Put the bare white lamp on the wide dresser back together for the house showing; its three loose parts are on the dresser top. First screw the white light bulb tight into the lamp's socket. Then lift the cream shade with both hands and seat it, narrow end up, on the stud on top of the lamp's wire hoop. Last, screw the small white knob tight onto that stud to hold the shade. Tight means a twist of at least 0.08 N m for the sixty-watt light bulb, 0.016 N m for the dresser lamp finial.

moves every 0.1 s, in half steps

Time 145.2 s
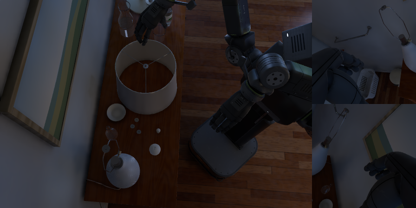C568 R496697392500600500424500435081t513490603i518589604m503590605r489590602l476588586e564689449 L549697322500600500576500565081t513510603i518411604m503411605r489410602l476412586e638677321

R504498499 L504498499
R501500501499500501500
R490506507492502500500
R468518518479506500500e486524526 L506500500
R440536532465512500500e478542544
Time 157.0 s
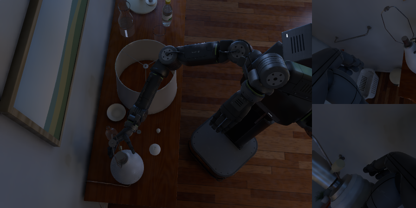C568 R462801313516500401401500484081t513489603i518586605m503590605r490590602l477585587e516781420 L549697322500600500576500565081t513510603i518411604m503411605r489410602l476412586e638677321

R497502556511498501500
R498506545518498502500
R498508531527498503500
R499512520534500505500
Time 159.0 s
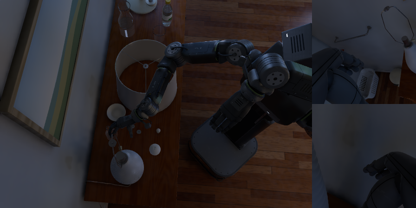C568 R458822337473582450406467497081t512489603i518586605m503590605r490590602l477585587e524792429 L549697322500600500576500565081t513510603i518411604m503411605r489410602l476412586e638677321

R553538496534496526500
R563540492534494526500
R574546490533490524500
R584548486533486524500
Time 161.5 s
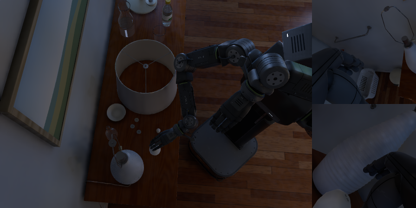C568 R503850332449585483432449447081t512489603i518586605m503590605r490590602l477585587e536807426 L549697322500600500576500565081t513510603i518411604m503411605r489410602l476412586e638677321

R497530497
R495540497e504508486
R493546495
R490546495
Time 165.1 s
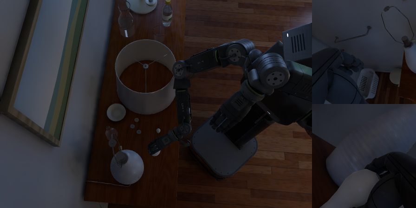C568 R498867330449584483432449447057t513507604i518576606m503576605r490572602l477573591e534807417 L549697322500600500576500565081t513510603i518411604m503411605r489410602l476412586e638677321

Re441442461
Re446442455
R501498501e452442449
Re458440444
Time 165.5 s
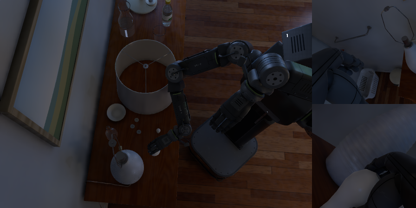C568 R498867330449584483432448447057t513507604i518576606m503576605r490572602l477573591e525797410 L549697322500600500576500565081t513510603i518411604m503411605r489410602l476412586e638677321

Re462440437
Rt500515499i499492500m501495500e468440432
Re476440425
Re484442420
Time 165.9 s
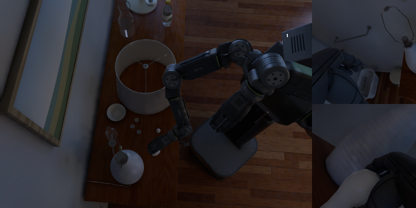C568 R498867330449584482432448447057t513507605i518576606m503576605r490572602l477573591e519787398 L549697322500600500576500565081t513510603i518411604m503411605r489410602l476412586e638677321

Re492440416
R503494500e499448421
R504488499e498460450
R506476500e495470480
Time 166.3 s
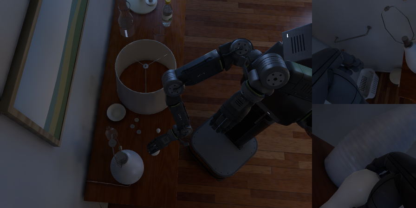C568 R498866330449584483432449447057t513507605i518576605m504576605r490572602l477573591e518778386 L549697322500600500576500565081t513510603i518411604m503411605r489410602l476412586e638677321

R507462502e489468499
R507444502e482456510
R506424500e478442517
R504404496e476426521
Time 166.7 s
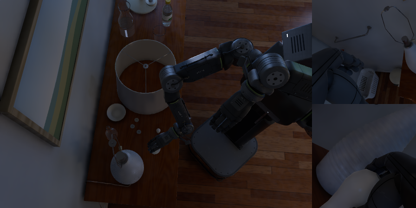C568 R498855330449585483432449447057t513507605i518576605m504576605r490572602l477573591e515770387 L549697322500600500576500565081t513510603i518411604m503411605r489410602l476412586e638677321

R503388495e477418526
R503378492e480412532
R503372492
R503370492e491410532
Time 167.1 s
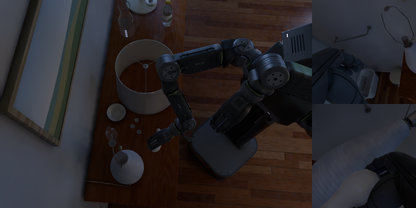C568 R498834329449585483432449447057t513507605i518576605m504576605r490572602l477573591e511755392 L549697322500600500576500565081t513510603i518411604m503411605r489410602l476412586e638677321

R503370492e497404530
R502370490e503406530
R502370487e507410534
R499370484e511416536
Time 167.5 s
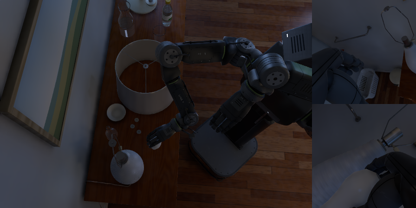C568 R498811328450585483432449447057t513507605i518576605m504576605r490572602l477573591e511739398 L549697322500600500576500565081t513510603i518411604m503411605r489410602l476412586e638677321

R495370480501498501500e515420535
R490372477e520424531
R486372472e521428529
R483374469500498500500
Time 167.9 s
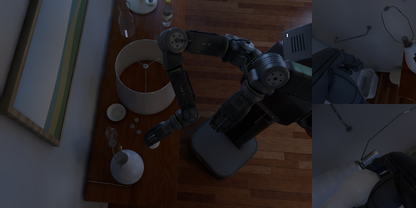C568 R496789323450585483433449446057t513507605i518576605m504576605r490572602l477573591e514725404 L549697322500600500576500565081t513510603i518411604m503411605r489410602l476412586e638677321

R483374467
R483374467
R482378468499498501500
R476388470499496501500
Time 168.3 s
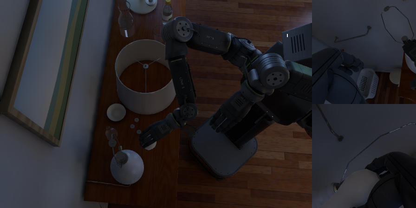C568 R492767317450585482433449445057t513507605i518576605m504576605r490572602l477573591e518716408 L549697322500600500576500565081t513510603i518411604m503411605r489410602l476412586e638677321

R470402473e508484506
R463420477e503494500
R460442479e502498493
R461462484
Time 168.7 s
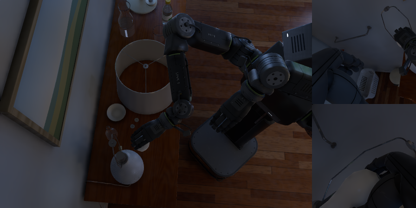C568 R485754313450585482434449445057t513507605i518576605m504576605r490572602l477573591e519713409 L549697322500600500576500565081t513510603i518411604m503411605r489410602l476412586e638676321

R471476489
R482486492
R493492495
hold
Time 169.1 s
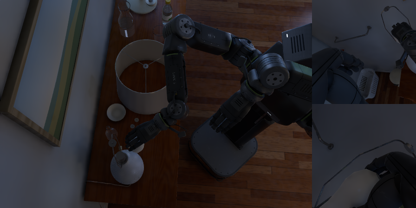C568 R481752312450585482434449445057t513507605i518576605m504576605r490572602l477573591e519713408 L549697322500600500576500565081t513510603i518411604m503411605r489410602l476412586e638677321

hold
hold
R499500499
R492500497501498499500
R479502492504496499500
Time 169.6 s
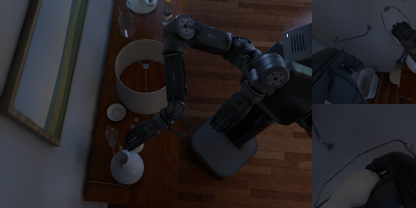C568 R480752311450585482434449445057t513507605i518576605m504576605r490572602l477573591e519714408 L549697322500600500576500565081t513510603i518411604m503411605r489410602l476412586e638677321

R471502489506496497500
R460504485504494496500
R456504483504494496500
R454504482504494496500
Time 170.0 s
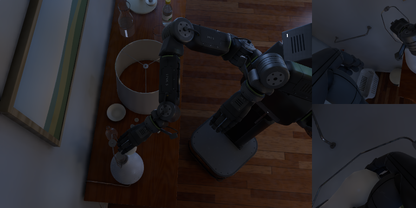C568 R473753309453587483435453441057t513507605i518576605m504576605r490572602l477573591e518715406 L549697322500600500576500565081t513510603i518411604m503411605r489410602l476412586e638677321

R457502485e490522477
R462500488e488524481
R471502491
R479504495501500501500
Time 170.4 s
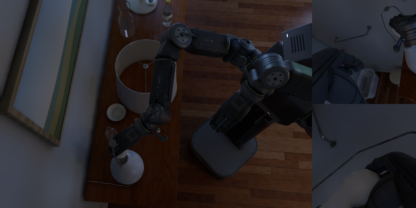C568 R466754307454588484435455439057t513507605i518576605m504576605r490572602l477573591e517719402 L549697322500600500576500565081t513510603i518411604m503411605r489410602l476412586e638676321

R488504495
R495504497
hold
hold
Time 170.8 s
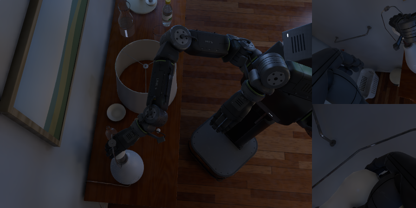C568 R464755306454588484435455439056t513507605i518576605m504576605r490572602l477573591e516720401 L550697322500600500576500565081t513510603i518411604m503411605r489410602l476412586e638676321

hold
hold
R503500497499516501500
R506502497499532501500
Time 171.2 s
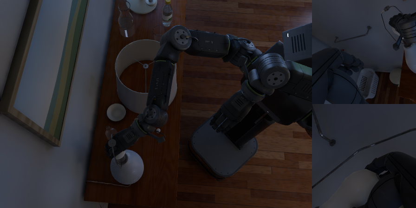C568 R464755306454588485434455440056t512507605i518576605m504576605r490572602l477573591e517719400 L549697322500600500576500565081t513510603i518411604m503411605r489410602l476412586e638676321

R506502495500544500500
R505500493500546500500e518490436
R503500495500548500500e521492430
R502500496499548501500m500495500r500498500
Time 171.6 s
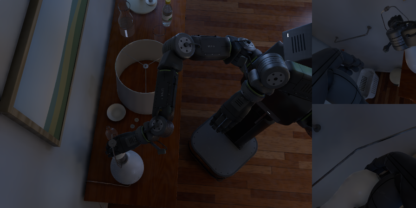C568 R464755306452588498420455460056t511507604i518576605m504576605r490572602l477573591e519718390 L549697322500600500576500565081t513510603i518411604m503411605r489410602l476412586e638676321

R502500496500548503500
R502502496501548501500
R502502496501548501500e537504418
R502502496500548500500e549500411
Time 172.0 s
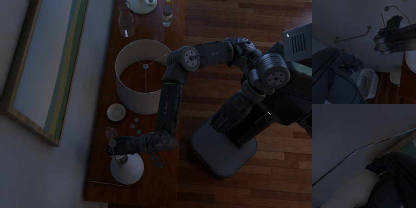C568 R464755305453588512412455485056t511507604i518576605m503576606r489571602l477573591e524719378 L549697322500600500576500565081t513510603i518411604m503411605r489410602l476412586e638676321

R500502497501548501500t503515499e560498403
R500502497501544501500t502511499i500494500m500496499r500499500e568504402
R500500497501532501500t501504500i500498500m500498500
R501498499499516501500t499499500i500500501m500501500r500501500
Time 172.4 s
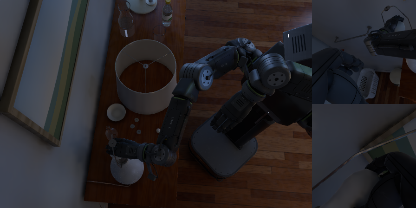C568 R464755305458588524411455508057t511507604i518577605m503577605r489571602l477573591e534719363 L550697322500600500576500565081t513510603i518411604m503411605r489410602l476412586e638677321

Rt500498500i500501500r500501500l500502500
Rt500498500i500502500m500502500r500502500l500501500
Rt501498500i500503500m500503500r500503500l500503500
Rt501496500i500504500m500504500r500504500l500503499
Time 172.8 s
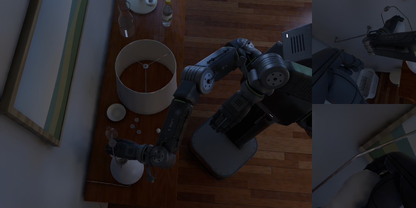C568 R464755305459588524411455510062t511504604i518579605m503579605r489573602l477575591e535719361 L549697322500600500576500565081t513510603i518411604m503411605r489410602l476412586e638677321

Ri500501500m500501500
Rt500495500i500499500m500499500r500505500l500504498
Rt501497500
R503500503500498500500
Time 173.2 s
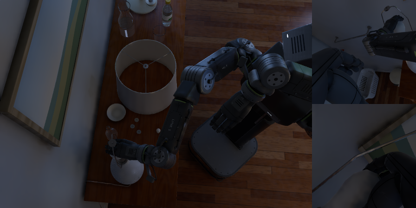C568 R464755305458588524411455510068t511499604i518580606m503580605r489579602l478577591e535719361 L549697322500600500576500565081t513510603i518411604m503411605r489410602l476412586e638677321

R503500503500484500500
R504500504500468500500e476474551
R505498509500458500500e462474574
R507498507500454500500e459480580
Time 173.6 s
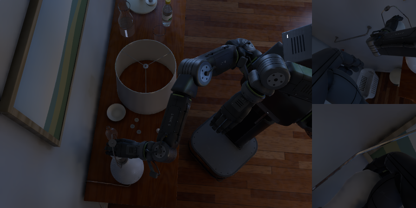C568 R464756305455587518411455497068t512499604i518580606m503580605r489579602l478578591e532715369 L549697322500600500576500565081t513510603i518411604m503411605r489410602l476412586e638677321

R507496507500452500500e460488579
R505498506499452499500e459500580
R504498504499452499500e455516581
R504498504499452499500e453530580
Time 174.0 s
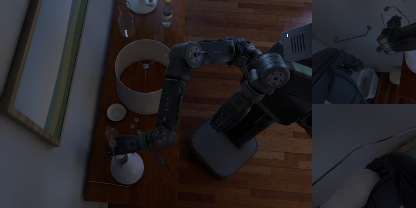C568 R464755305452587505416455471068t512499604i518580606m503580605r489579602l478578591e524714383 L549697322500600500576500565081t513510603i518411604m503411605r489410602l476412586e638677321

R503498506500452500500e458536576
R501498507499454501500
R501498507499454501500
R501498507499456499500
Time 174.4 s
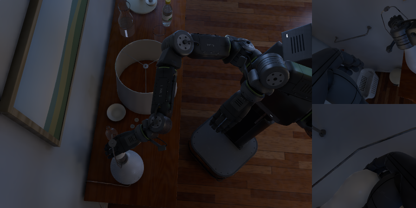C568 R464755306452587491427455448068t512499604i518580606m503579605r489579602l478578591e518718396 L549697322500600500576500565081t513510603i518411604m503411605r489410602l476412586e638677321

R501498504499468499500
hold
hold
Rt500504500i500498500m500498500r500497500l499497501
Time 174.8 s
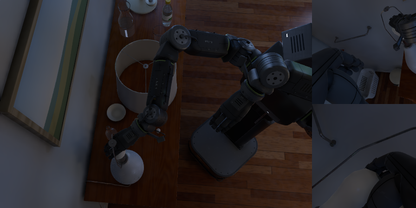C568 R464755306454587484435455439068t512499604i518580606m503579605r489579602l478578591e516720401 L549697322500600500576500565081t513510603i518411604m503411605r489410602l476412586e638677321

Rt500506500i500496500m500495500r500494500l499495501
Rt500506500i500496500
Rt500505500i500496500m500495500r500495500
Ri500496500m500500499
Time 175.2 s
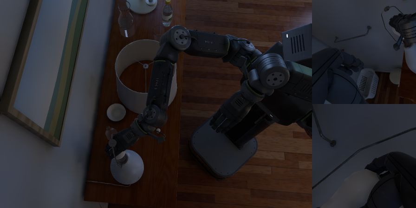C568 R464755306455588484435455439059t513505604i518576605m503576605r489572602l478570593e516720401 L549697322500600500576500565081t513510603i518411604m503411605r489410602l476412586e638677321

Rt500505500i500499500m500499499
R506498500t500510500i500496500m500497500
Rt501515499i499494500m500495500
R506498500500502500500i499493500
R504498499501516501500t501514499i499491500m500494499r500498500l499501499
R506498497501532501500l499501499
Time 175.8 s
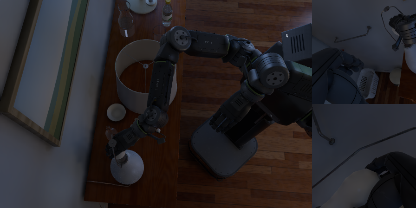C568 R464755306454588486432455442057t513507604i518576605m503576605r489571602l477569593e517720400 L549697322500600500576500565081t513510603i518411604m503411605r489410602l476412586e638677321

R504498496500542500500t500514499l499501499e513488443
R506498495500546500500m500494500l499503498
R506498495499548501500
R504498496500548503500
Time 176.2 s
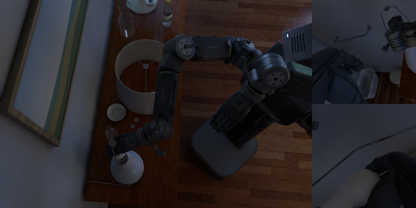C568 R464755306452588499418455464057t512507604i518576605m503576605r489570602l477569593e519718391 L549697322500600500576500565081t513510603i518411604m503411605r489410602l476412586e638676321

R504498496501548501500r501498500l499503498
R504498496501548501500e528506421
R504500496500546500500e536504417
R502500496500546500500e547500412
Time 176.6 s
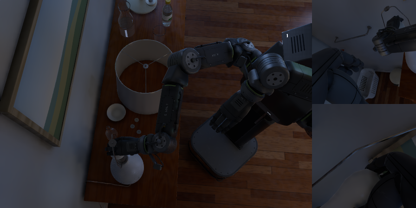C568 R464755305454588513411455488057t512507604i518576605m503576605r490570602l477569593e524718378 L549697322500600500576500565081t513510603i518411604m503411605r489410602l476412586e638676321

R502500496501548501500e560502403
R502500496501546501500t501511500i500494501m500495500r500499500l500499500e566510400
R503498497500532503500t500504500i500498500m500498500l500501500
Rt500499500i500501500m500501500r500501500l500501500
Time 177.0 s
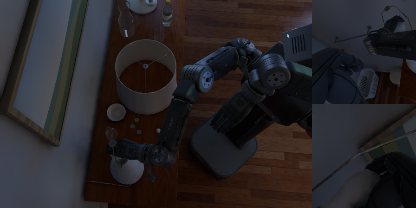C568 R464755305458588524411455510058t512506604i518576605m503577605r489570602l478567594e534719363 L550697322500600500576500565081t513510603i518411604m503411605r489410602l476412586e638677321

R503498500t500499500i500501500m500501500r500501500l499504499
Rt501498500i500502500m500502500r500502500l500503499
Rt501498500i500502500m500502500r500503500l500503499
Rt500494500i500504500m500505500r500507500l499507498
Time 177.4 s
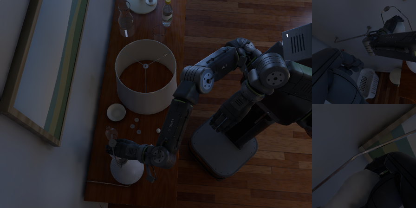C568 R464755305458587525411455511063t512504604i518579605m503579605r489573602l478569593e535719362 L549697322500600500576500565081t513510603i518411604m503411605r489410602l476412586e638677321

Rt500494500i500502500m500502500r500508500l499507498
Rt500496500m501500500
Ri500499500l499506498
R503498503500496500500m500499500l499506498
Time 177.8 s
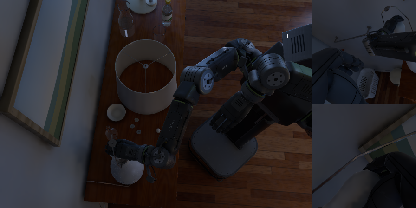C568 R464755305458587525411455510069t512499604i518580605m504580605r489580602l478574592e535719361 L549697322500600500576500565081t513510603i518411604m503411605r489410602l476412586e638677321

R504498504500484500500l499506498
R505498506500468500500l499506498
R505498509500458500500e464472573
R505498509499454499500e459480580
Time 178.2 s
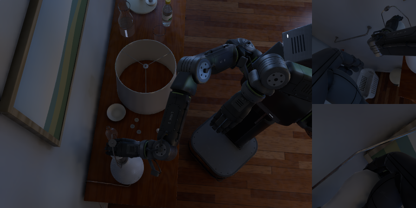C568 R464755305454587517411454493069t512499604i518580605m503580605r489580602l477580590e532714369 L550697322500600500576500565081t513510603i518411604m503411605r489410602l476412586e638677321

R504498507499452499500e460490579
R503498506499452499500e459502577
R504500504499452499500e455518581
R504500504500454500500e453532580
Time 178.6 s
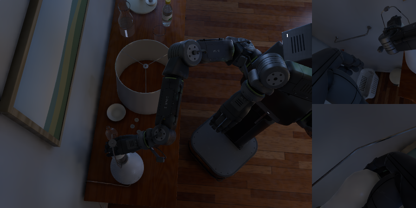C568 R464756305452588503417455468069t512499604i518580605m503580605r489580602l477580590e524714383 L549697322500600500576500565081t513510603i518411604m503411605r489410602l476412586e638677321

R503498506500454500500
R503496506500452500500
R503498506499452499500
R503498506497456500500
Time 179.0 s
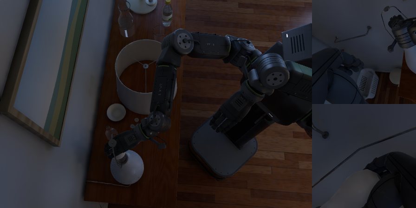C568 R464755306453588489429455445069t512499604i518580605m503580605r489580602l477580590e518718396 L549697322500600500576500565081t513510603i518411604m503411605r489410602l476412586e638677321

R503498506499468501500
R503498503
hold
hold
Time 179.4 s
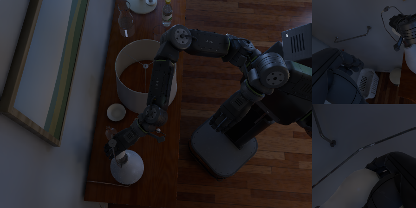C568 R464755306454587484436454438069t512499604i518580605m503580605r489580602l477580590e517719401 L549697322500600500576500565081t513510603i518411604m503411605r489410602l476412586e638677321

hold
hold
Rt500506500i500495500m500495500r500495500l500496502
hold
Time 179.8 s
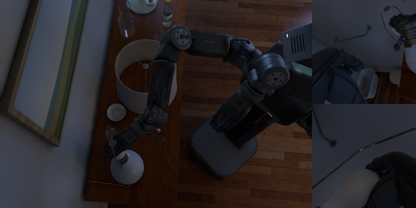C568 R464755306454587484436454439064t512501604i518578605m503578605r489578602l477578591e517719401 L549697322500600500576500565081t513510603i518411604m503411605r489410602l476412586e638677321

Ri500495500m500495500r500495500l500496502
Rt500501500i500499500m501500500r500495500l500496501
Rt500505501i500497501m500499500
R506498500t501510501i500494501m500498500r500497500
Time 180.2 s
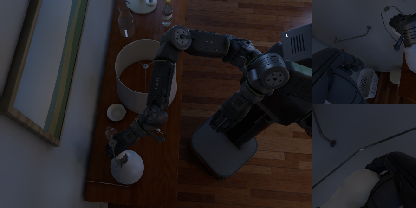C568 R464755306454587484436454439059t512505605i518577605m503577605r489572602l477571593e517719401 L549697322500600500576500565081t513510603i518411604m503411605r489410602l476412586e638677321

Rt501514500i499492501m500496500
Rt501512499i499492500
R504498499500508500500
R506498497500524500500
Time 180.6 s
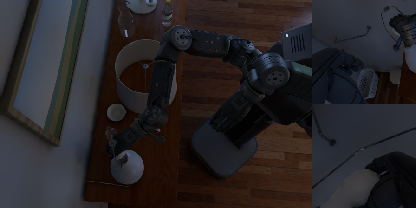C568 R464755306454587485434455440057t513507605i518576605m503577605r489572602l477570593e517719401 L549697322500600500576500565081t513510603i518411604m503411605r489410602l476412586e638677321

R504498496500538500500
R506498495500546500500
R506498495500548500500
R506498495500548500500
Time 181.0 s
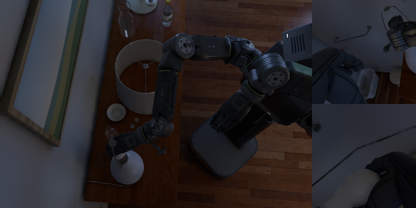C568 R464755306452588498420455461057t512507605i518576605m503576605r489572602l477571593e519718392 L549697322500600500576500565081t513510603i518411604m503411605r489410602l476412586e638677321

R504498496500548500500
R504498496501548501500
R504498496501548501500e531504418
R503500495501548501500e541502414
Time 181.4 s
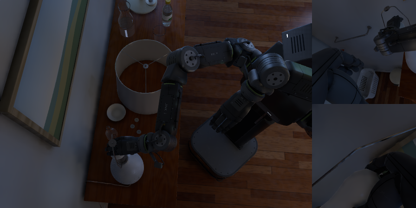C568 R464756305453588512412455485057t513507605i518576605m503576605r489572602l477571593e523719380 L549697322500600500576500565081t513510603i518411604m503411605r489410602l476412586e638677321

R503500495501546501500e553498407
R502500496500546500500e565502399
R503498497500538500500t500505500i500496500m500498500e561506413
R503496497499524501500t500499500i500499500m500499500l500499500
